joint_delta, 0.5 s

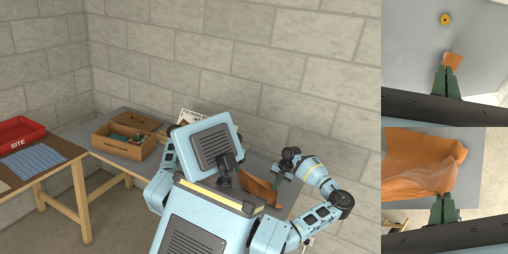R joints 138 37 -87 99 117 -96 -119, 476 -139 155, -15 16 -98, 6 -98 -17, 2. L joints 142 30 -89 108 97 -85 -18, 500 76 156, 26 -11 -96, 96 -11 27, 2. Torso joints 333. Base. Camera -804 -371 1137, 76 44 -48, 53 -85 6

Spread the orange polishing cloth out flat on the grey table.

R472521479636491563606498 L477544478633492522586498 T499 B500500500
